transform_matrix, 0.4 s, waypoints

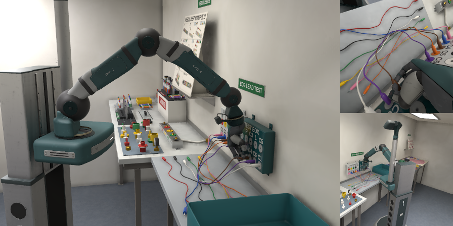R 655 148 127, 51 -45 -74, -30 71 -64, 0, tips 18 35 106, 19 56 108, 7 44 63. Base. Camera 652 -1091 575, -21 95 -22, 98 22 0
matrix: -0.806 -0.299 0.511 0.655 -0.546 0.710 -0.446 0.148 -0.229 -0.638 -0.735 0.127; gripper: 0.000; thumb: 0.018 0.035 0.106; index: 0.019 0.056 0.108; middle: 0.007 0.044 0.063
base: 0.000 0.000 0.000

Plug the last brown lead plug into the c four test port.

matrix: -0.805 -0.298 0.513 0.656 -0.548 0.707 -0.447 0.150 -0.229 -0.641 -0.732 0.128; thumb: 0.020 0.053 0.095; index: 0.022 0.038 0.096; middle: 0.007 0.045 0.062
